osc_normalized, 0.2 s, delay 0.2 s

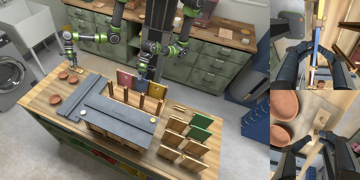R 401 -524 70, 0 0 -100, -87 -50 0, 19, tips 0 -18 145, 12 17 146, -12 17 146. L 391 68 171, 0 0 -100, 100 0 0, 2, tips 0 11 144, 12 -8 145, -12 -8 145. Base. Camera 1062 286 936, -58 -23 -78, -41 91 4

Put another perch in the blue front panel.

[-0.004, 0.001, -0.005, 0.000, 0.000, 0.000, 0.75, 0.000, -0.006, 0.001, 0.000, 0.006, 0.006, 0.000, 0.000, 0.000, 0.000, 0.000, 0.000, 0.000, 0.000, 0.000, 1.00, 0.000, 0.000, 0.000, 0.000, 0.000, 0.000, 0.000, 0.000, 0.000, 0.000, 0.000, 0.000]
